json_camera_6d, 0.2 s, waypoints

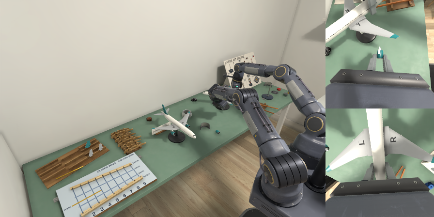R 516 -96 1539, -9 83 55, 22 -52 83, 31. L 404 -11 1424, 40 42 81, 59 56 -58, 18. Base. Camera 848, -1 -85 -53
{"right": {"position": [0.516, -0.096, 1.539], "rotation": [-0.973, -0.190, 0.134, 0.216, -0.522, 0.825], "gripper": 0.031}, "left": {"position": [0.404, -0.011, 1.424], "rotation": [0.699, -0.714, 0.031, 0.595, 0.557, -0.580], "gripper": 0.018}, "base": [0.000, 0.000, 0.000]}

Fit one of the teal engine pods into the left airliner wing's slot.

{"right": {"position": [0.511, -0.097, 1.534], "rotation": [-0.992, -0.122, 0.027, 0.088, -0.528, 0.845], "gripper": 0.000}, "left": {"position": [0.404, -0.011, 1.423], "rotation": [0.699, -0.714, 0.031, 0.595, 0.557, -0.579], "gripper": 0.012}, "base": [0.000, 0.000, 0.000]}
